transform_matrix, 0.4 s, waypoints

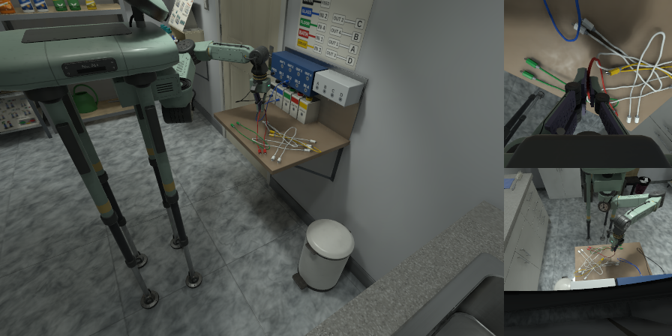R 629 8 931, 8 -1 -100, 56 -83 6, 3. Base. Camera -9 -960 1495, 41 66 -63, 86 -51 2
matrix: 0.826 0.557 0.083 0.629 0.560 -0.828 -0.012 0.008 0.062 0.057 -0.996 0.931; gripper: 0.003
base: 0.000 0.000 0.000

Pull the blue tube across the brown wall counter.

matrix: 0.755 0.630 0.179 0.606 0.642 -0.767 -0.008 -0.016 0.132 0.121 -0.984 1.082; gripper: 0.000
